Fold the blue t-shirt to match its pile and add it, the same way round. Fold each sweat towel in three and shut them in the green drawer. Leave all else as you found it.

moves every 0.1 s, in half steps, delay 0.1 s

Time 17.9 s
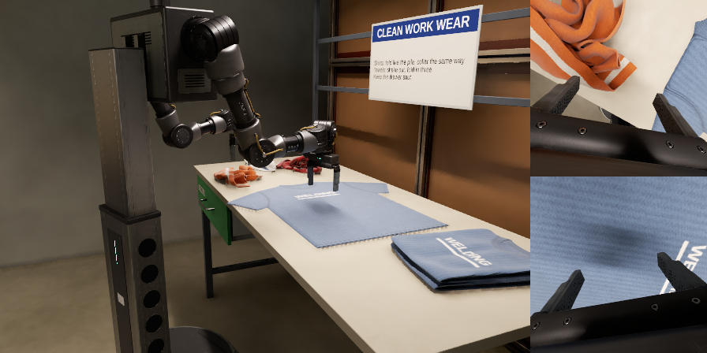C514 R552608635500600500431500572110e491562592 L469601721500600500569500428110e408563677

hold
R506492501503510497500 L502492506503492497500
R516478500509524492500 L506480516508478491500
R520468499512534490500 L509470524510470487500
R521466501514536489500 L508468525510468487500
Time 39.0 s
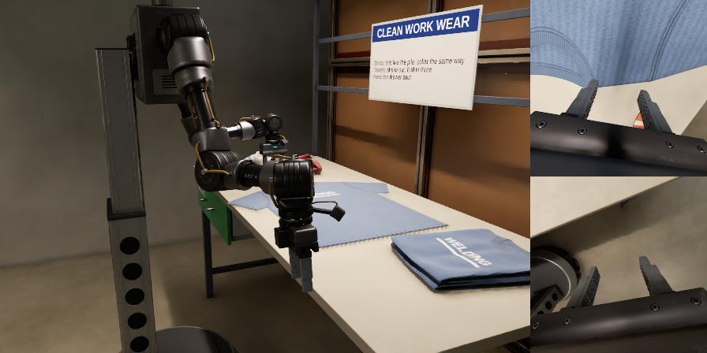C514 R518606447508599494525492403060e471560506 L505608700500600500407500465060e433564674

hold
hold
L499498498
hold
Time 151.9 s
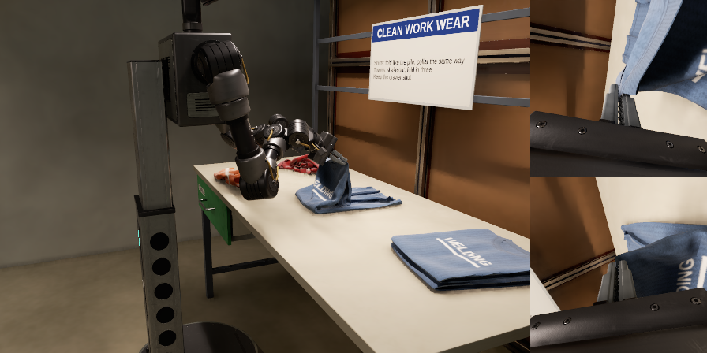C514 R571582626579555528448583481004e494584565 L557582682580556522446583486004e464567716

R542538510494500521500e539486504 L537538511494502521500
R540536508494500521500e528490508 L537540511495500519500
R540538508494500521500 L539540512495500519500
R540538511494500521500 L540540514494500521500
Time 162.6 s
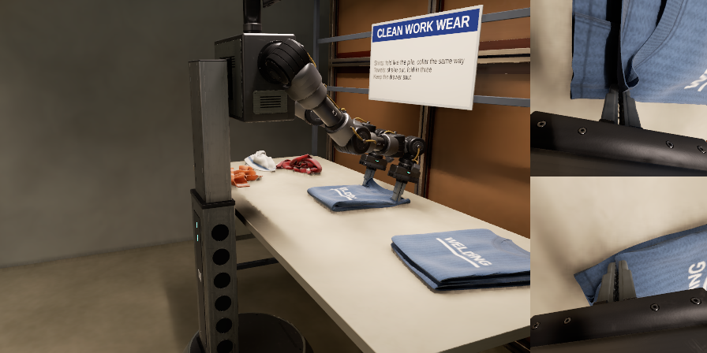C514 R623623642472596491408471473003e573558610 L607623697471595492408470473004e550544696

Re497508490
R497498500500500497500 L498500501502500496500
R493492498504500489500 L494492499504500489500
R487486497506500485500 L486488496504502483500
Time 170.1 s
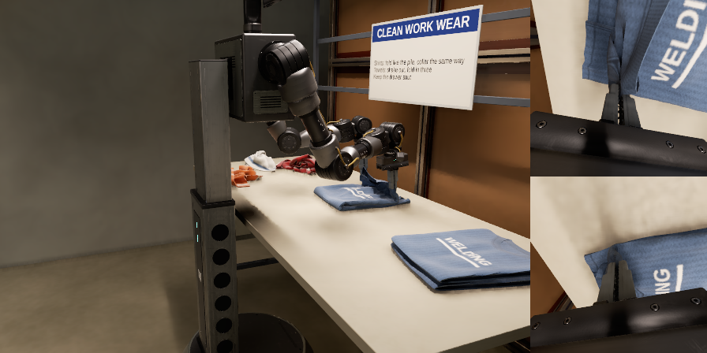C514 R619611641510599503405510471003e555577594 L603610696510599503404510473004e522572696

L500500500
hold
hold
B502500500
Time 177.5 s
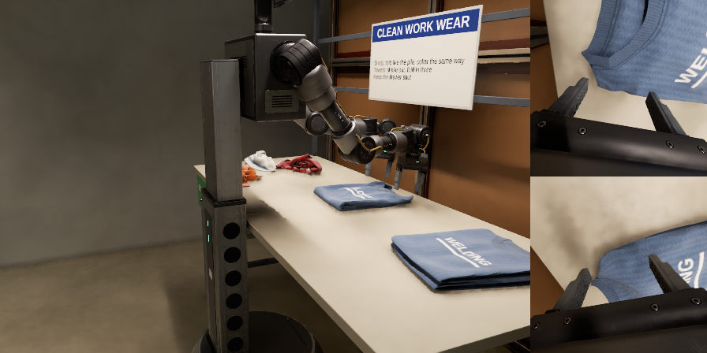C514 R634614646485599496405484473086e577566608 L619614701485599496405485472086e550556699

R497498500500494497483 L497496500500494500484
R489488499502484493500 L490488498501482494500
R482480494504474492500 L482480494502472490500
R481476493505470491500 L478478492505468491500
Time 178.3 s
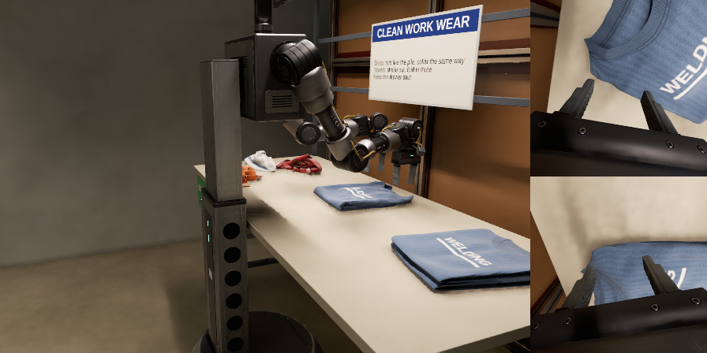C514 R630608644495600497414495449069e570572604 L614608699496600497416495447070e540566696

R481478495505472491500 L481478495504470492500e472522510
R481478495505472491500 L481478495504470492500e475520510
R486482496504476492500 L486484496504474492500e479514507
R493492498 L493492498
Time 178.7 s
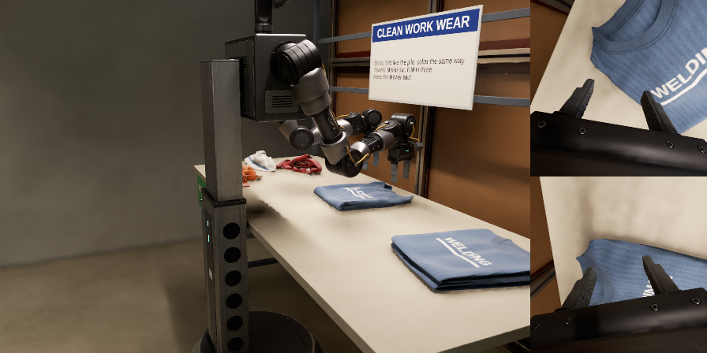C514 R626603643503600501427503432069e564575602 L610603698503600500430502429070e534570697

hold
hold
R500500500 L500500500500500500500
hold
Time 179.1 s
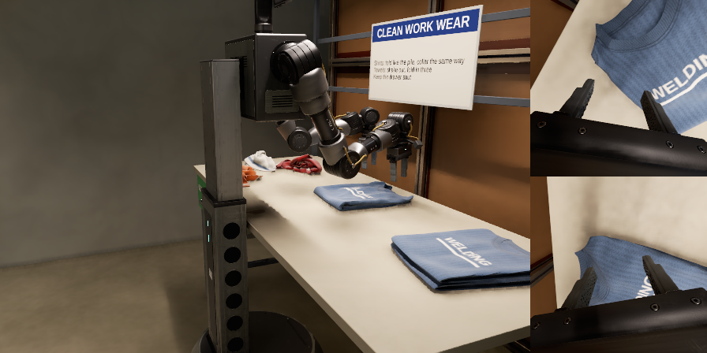C514 R625602643505600501431505428069e563576601 L610602698505600501434504425070e533571697

hold
hold
L501500502
Le502498509
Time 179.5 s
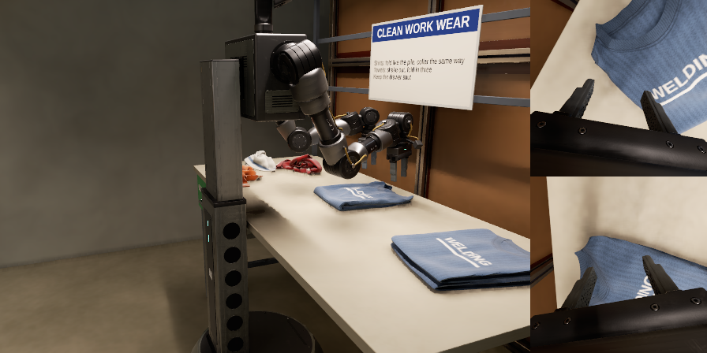C514 R625602643505600501431504428069e563576601 L609602698505600501434504425070e533571697

Le504498517
Le505496522
Le508494522
Le509492521
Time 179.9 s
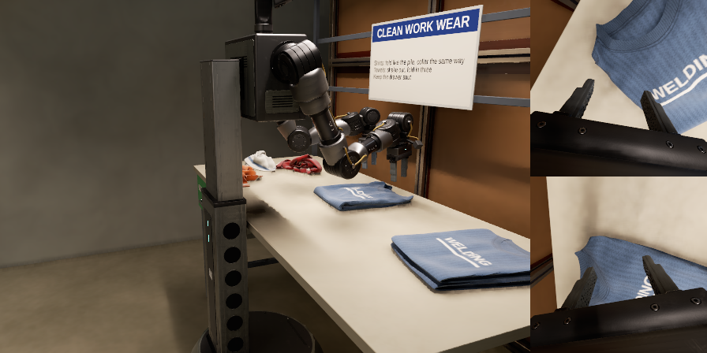C514 R625602643505600501431504428069e563576601 L610602698505600501434504425070e533571700

Le512490521
Le514488520
Le515486518
Le518484519
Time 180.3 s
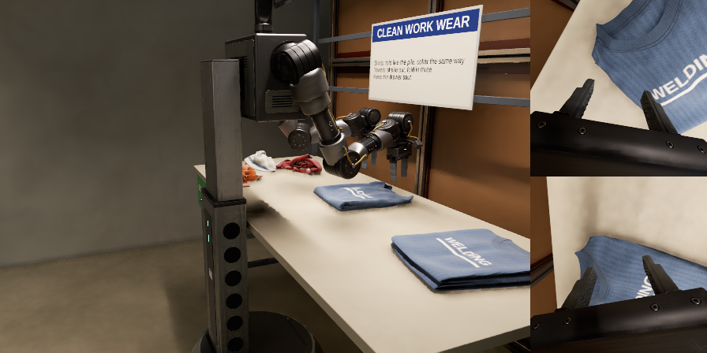C514 R625602643505600501431504428069e563576601 L610602698505600501434504425070e535569705

Le517484517
hold
hold
hold
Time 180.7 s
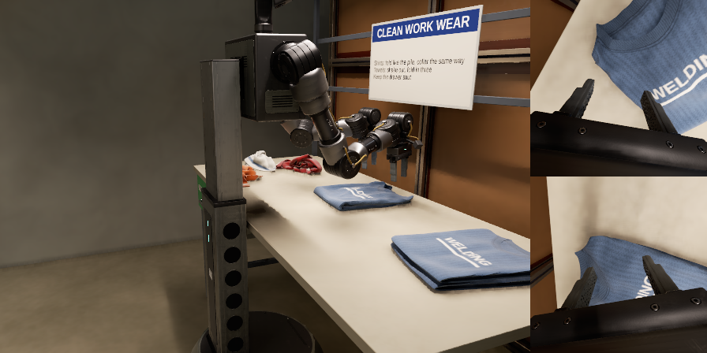C514 R625602643505600501431504428069e563576601 L610602698505600501434504425070e538566708

R504506499498484501478 L503504500500492500478
R510512497498470501500 L505510503498486501500
R513514497498464501500 L507514502500482503500
R515514496498464501500 L507514502500482503500
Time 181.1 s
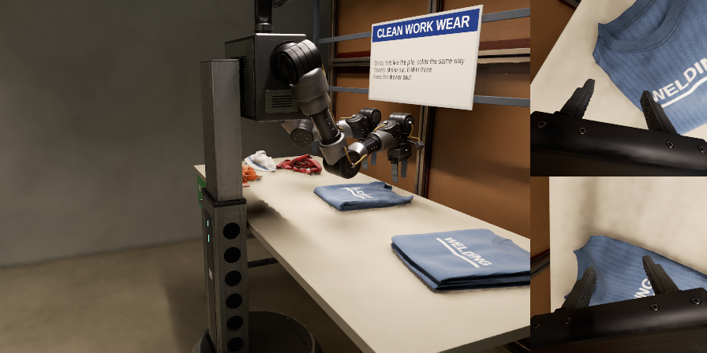C514 R626603643504600501439503421069e563576602 L610603698505600501438504422062e539566707

R513514497500464500500 L508512501498482501500
R512514495500464500500 L507512502498482501500
R512514495498464501500 L506512501500484500500
R512514495498464501500 L506514501501484502500
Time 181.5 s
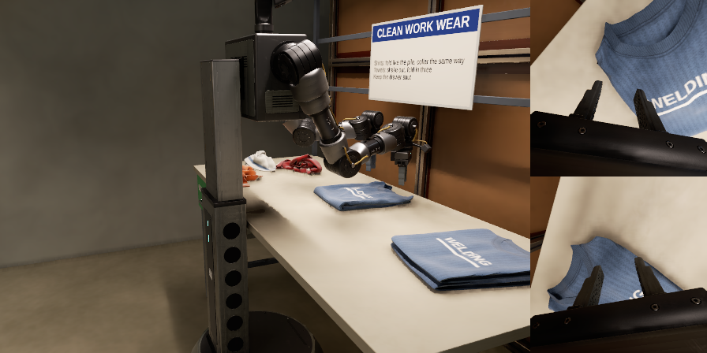C514 R628606642503600502458503409047e564575603 L612606699503600501448502415048e541565704

R512514495498464501500 L507514502500482503500
R512516495498464501500 L508512504498482501500
R515514496498464501500 L507512502500482500500
R513514494500464500500 L507512502500482500500
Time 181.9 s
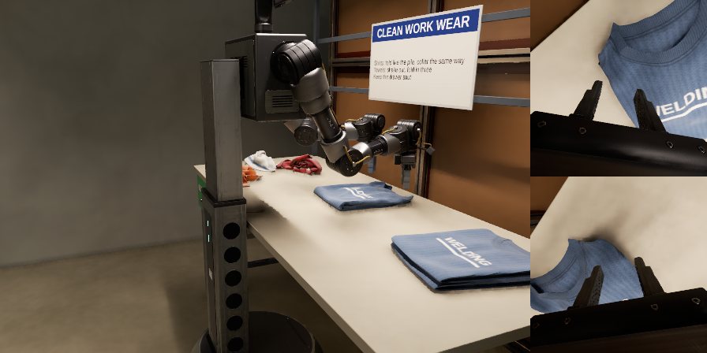C514 R631610641501600501487501401047e566574604 L613609699501600501460501408048e542564701

R513514494500464500500 L507512502498484501500
R512516495498464501500 L507512502498484501500
R513514497498464501500 L508512501501482502500
R512514495498466501500 L507512502501484502500
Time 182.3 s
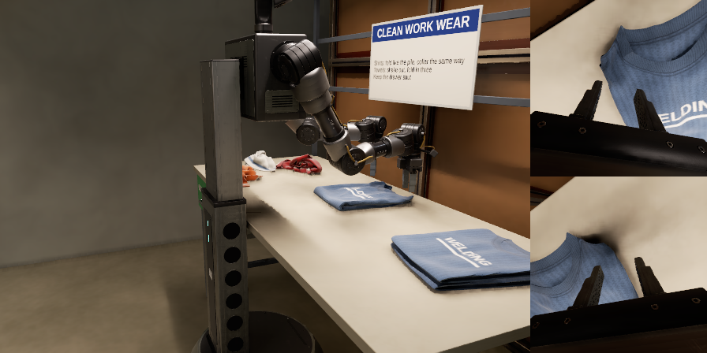C514 R634613640500600500513500401047e568573604 L615611700501600500471500404048e544562698

R507508496500480500500 L503508500498490501500
R502502499500492500500
hold
hold
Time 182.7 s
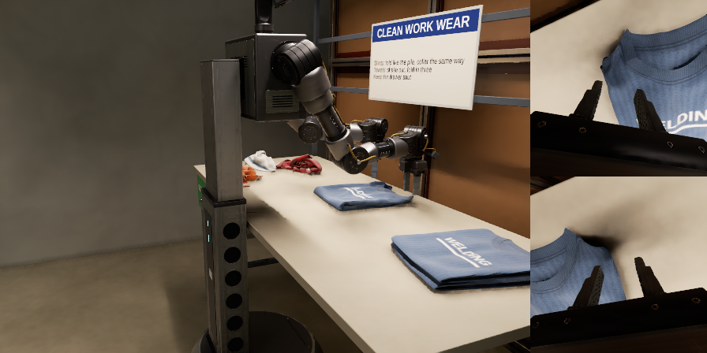C514 R636615639500600500529500404047e570572604 L616613700499600500479499402048e545561696

R500500500
hold
hold
L501500502502498499500
L503502503503496500500
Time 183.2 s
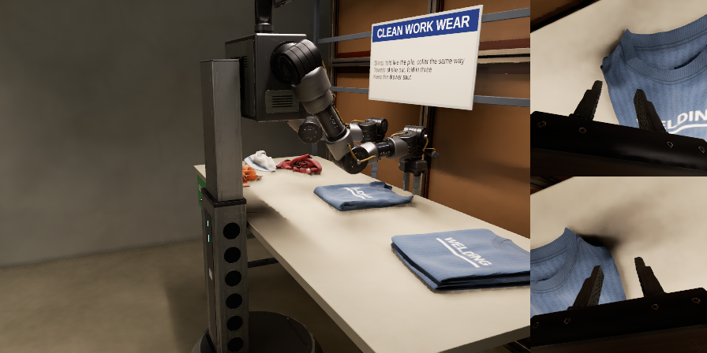C514 R636615639500600500529500404047e570572604 L616613700500600500479500402048e545561696

L504504505503494500500e496504501
L507504505503490497500e489510506
L506506508505486496500e485516507
L509504508506484495500e484516508
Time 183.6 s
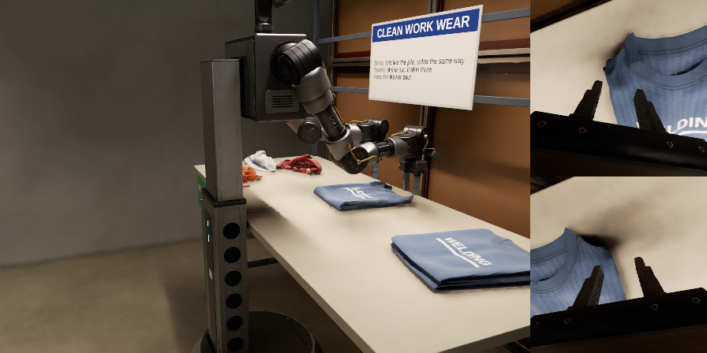C514 R636615639500600500529500404047e570572604 L617614701500600502485502401048e545562697

L511506507506482492500e481516508
L513506503504480489500e478518508
L511506501503478487500e476520509
L510504500503478487500e475520510
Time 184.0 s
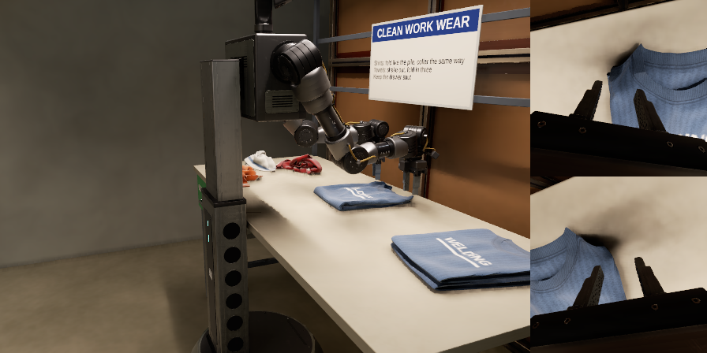C514 R636615639500600500529500404047e570572604 L619615702505600507499507400048e541565698

L509504498501478486500e475520510
L508502494499480483500e475518508
L502502490497482484500e475518505
L500502490496482485500e478516505
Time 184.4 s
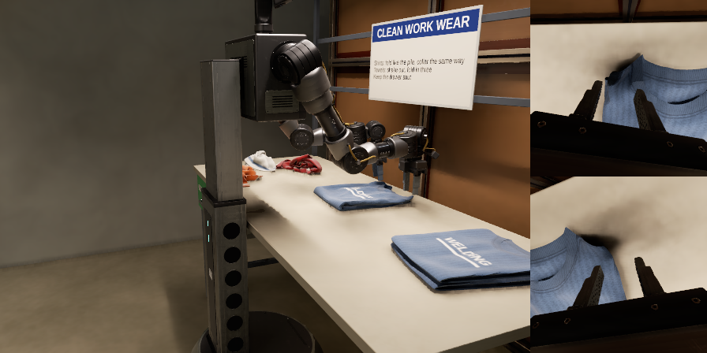C514 R636615639500600500529500404047e570572604 L621616701515599509515507401048e536569700

L497502490494484487500e481514505
L498500491494486489500e484510506
L496502493494490492500e487508503
L495502494496494495500e491506502
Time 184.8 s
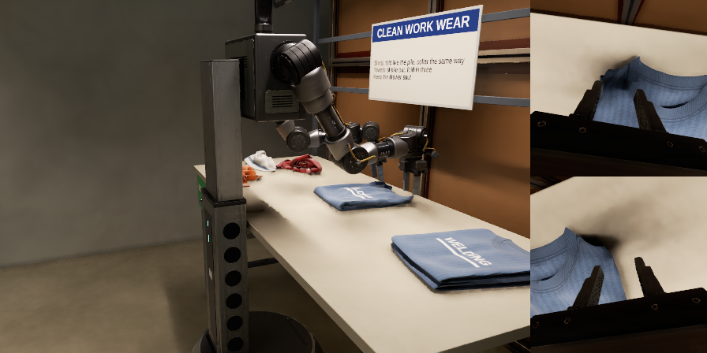C514 R636615639500600500529500404047e570572604 L620616699522597508526502403048e532572701

L497500497497496497500
hold
hold
hold
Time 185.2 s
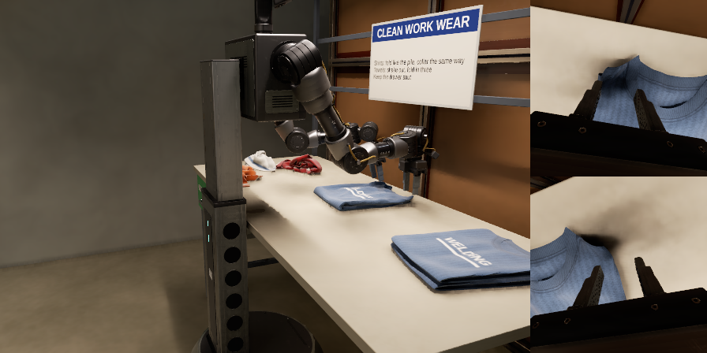C514 R636615639500600500529500404047e570572604 L620617699524597507528500404048e531573702

L502512499
L502526499
L502532499
L502528499
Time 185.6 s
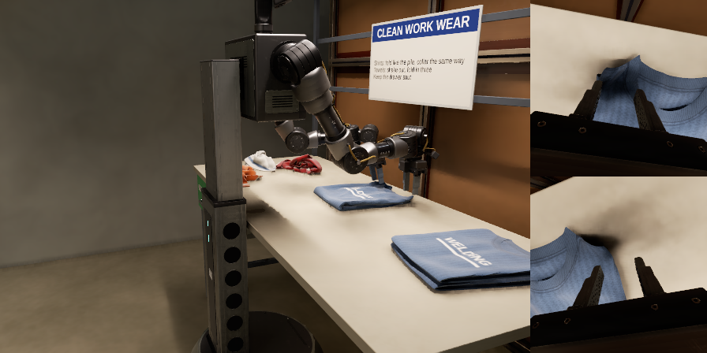C514 R636615639500600500529500404047e570572604 L620620698523597507528500404048e531573702

L502516499
L500506500
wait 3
L500502500
L500508497502500499500
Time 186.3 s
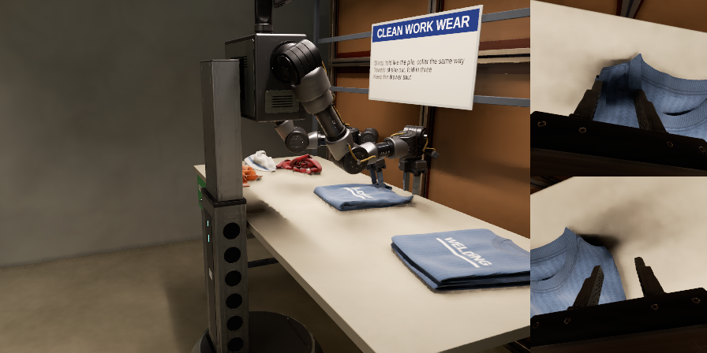C514 R636615639500600500529500404047e570572604 L620623698524597507528500404048e531573703

L500512497
L500510497
hold
hold
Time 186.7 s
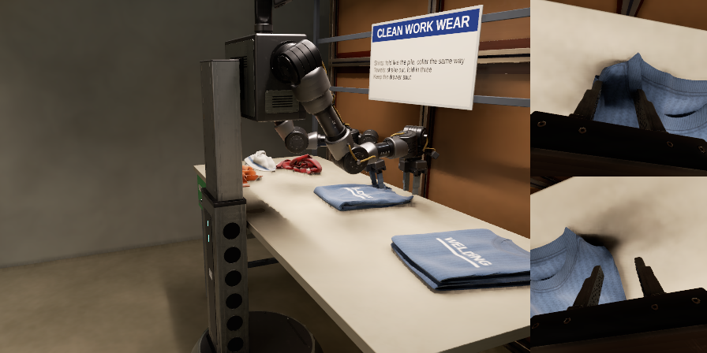C514 R636615639500600500529500404047e570572604 L620625698524597508528500404048e531573703

hold
L500502500
L500504500
L500506500
L500506500
L500506500
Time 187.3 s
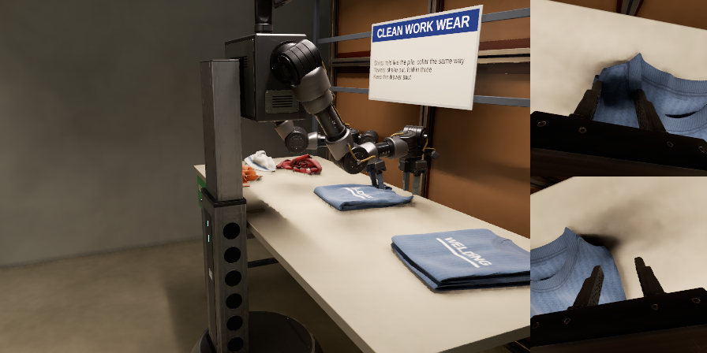C514 R636615639500600500529500404047e570572604 L620625698524597507528500404048e531573703

L500506500
L500506500
L500508500
L500508500501500502492
L500508497
L501508494498500501490
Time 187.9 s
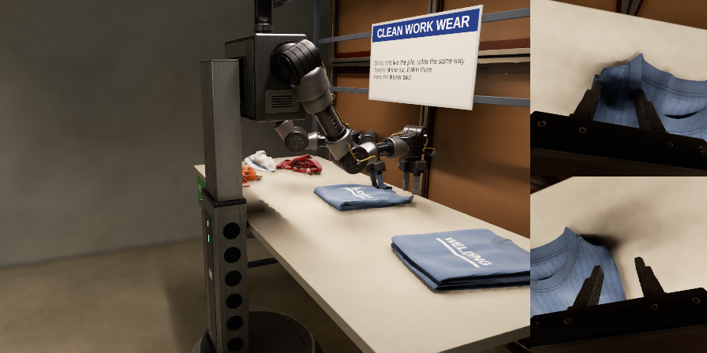C514 R636614639500600500529500404047e570572604 L620626698524597508528500404044e531572703

L501508494
L501510494500500500494
L502508493
L501510494501500502493
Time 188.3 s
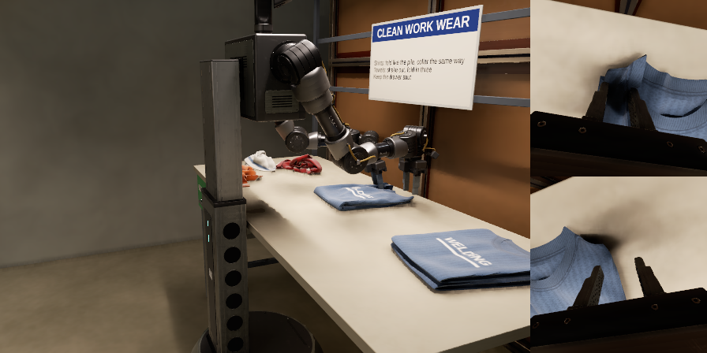C514 R636615639500600500529500404047e570572604 L621626696524597507528500404029e531572703

L502510493
L501510494498500501493
L501510492
L499510493500500500492
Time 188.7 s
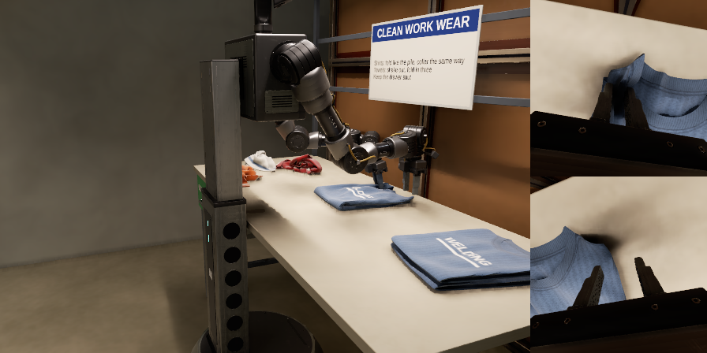C514 R636614639500600500529500404047e570572604 L621626695524597508528500404018e532572702

L501510492
L501508494500500503493
L499508496498500501493
L499510498498500501495
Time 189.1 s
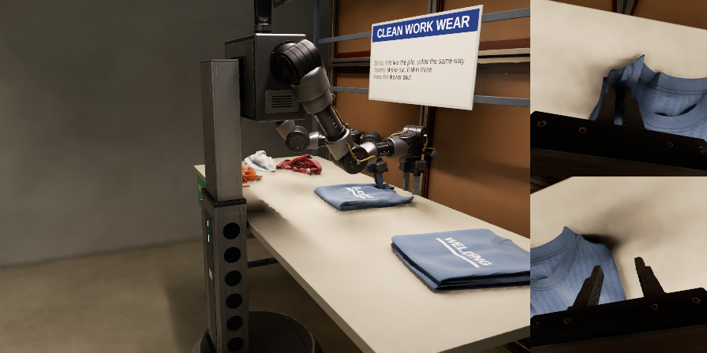C514 R636614639500600500529500404047e570572604 L622625694524597508528501404010e532571702

L498510501500500500495
L498510501501500502495
hold
hold
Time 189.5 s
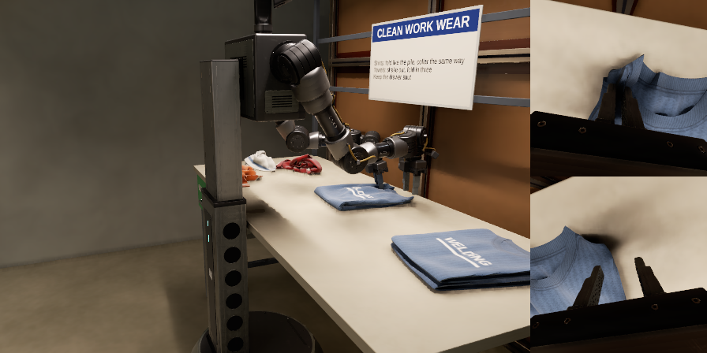C514 R636614639500600500529500404047e570572604 L622626694525597508528501404010e532572702

L499510498498500501500
hold
hold
hold
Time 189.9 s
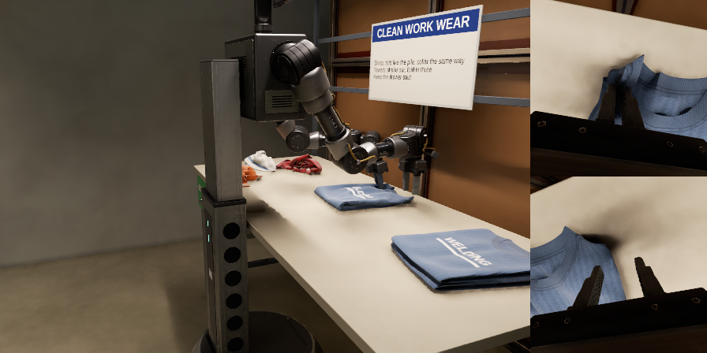C514 R636614639500600500529500404047e570572604 L622626694524597508529500404010e532571702

hold
hold
L498510501
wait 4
Le506494513
hold
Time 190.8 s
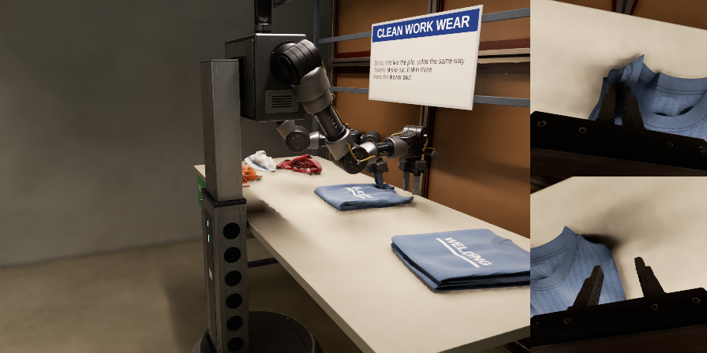C514 R636614639500600500529500404047e570572604 L622626694524597507529500404010e532571702

Le511490519
R503504503501500494500 L498508501493500501500
R502506506503500487500 L498508501485500497500
R502508509506500485500 L498506501478500495500
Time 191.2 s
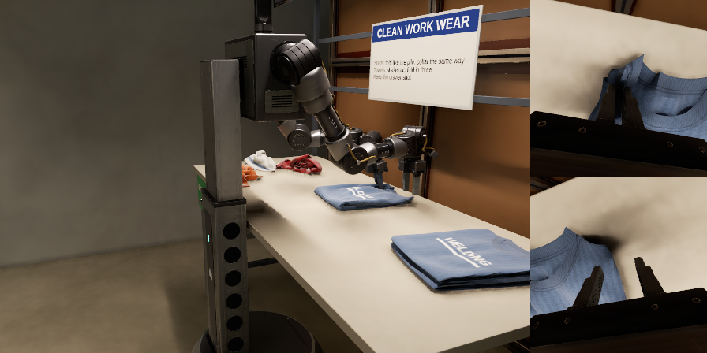C514 R636615640503600500529499404047e570572603 L622626694525597505529497404010e534570705

R500508510506500485500 L497504500478502495500
R500510510504502483500 L497502500478502495500e492506494
R502510512504502483500 L498502501478500495500
R500510510504500483500 L498500501476500494500
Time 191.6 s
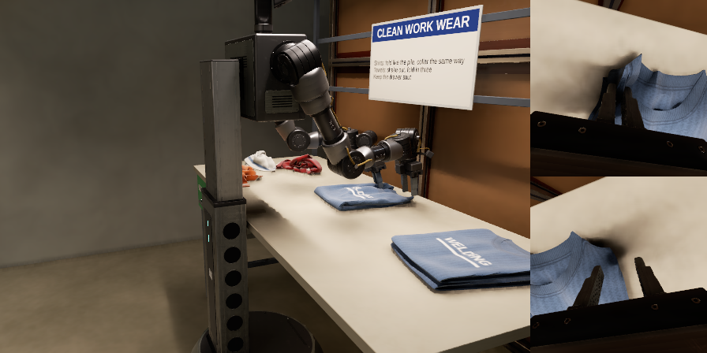C514 R636617642514599504528499404047e566575599 L622625694529595490527482406010e531572703

R502506509506500482500 L498498501476500494500
R499506506505500488500 L499498498483500496500
L499502498
hold
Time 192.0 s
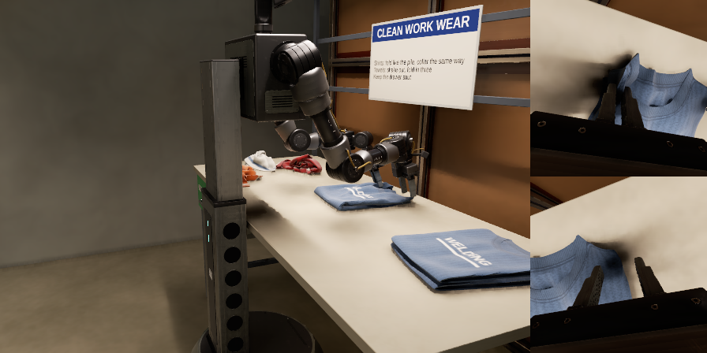C514 R636618643524597507528500404047e564578593 L621624694532592477527468409010e531573701

hold
hold
R496504511
R493510519
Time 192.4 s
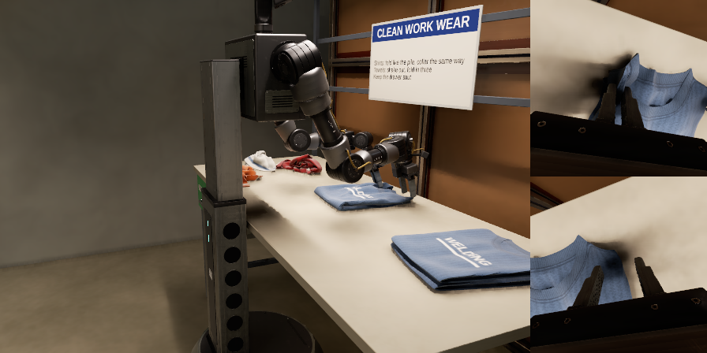C514 R636618643524597507528500404047e564578593 L621625694532592477527468409010e531573700

R491512523
R491510523
R492510525
R492512522
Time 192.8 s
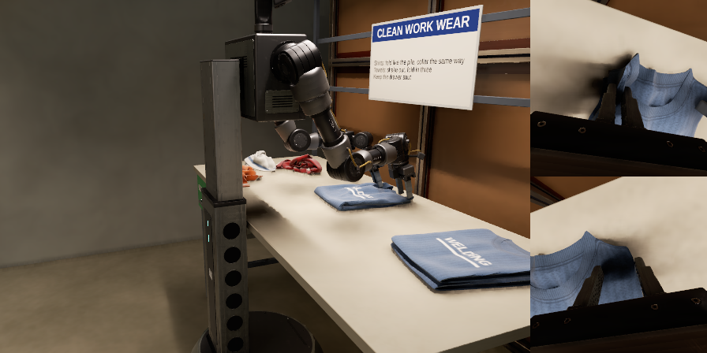C514 R634620648524597507528500404047e565577593 L621625694532592477527468409010e531573700

R494518515
R498522504
R500516500
hold
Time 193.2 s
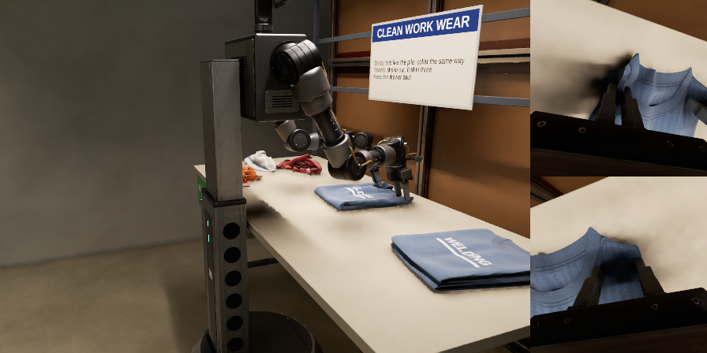C514 R633624651524597507528500404047e566577593 L621625694532592477527468409010e531573700

hold
hold
R500502500
R500506500
R500508500
